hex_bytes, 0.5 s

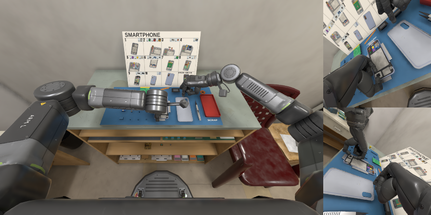R 118 432 417, -33 94 9, -91 -34 24, 0, tips 21 45 80, 17 48 124, 6 44 75, -10 40 66, -23 39 60. L -24 483 314, -7 99 -13, 8 -12 -99, 6, tips 17 -32 106, 18 -62 108, 6 -43 74, -10 -40 66, -21 -39 59. Base. Head 0 50. Camera 496, 0 79 61, 100 0 0

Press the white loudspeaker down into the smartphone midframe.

800800800800800800FFF8008008008008008008008008008008008008008008008017F5809800800800FFF8007BF8008028427FD800800800800800800800800800800800800800800
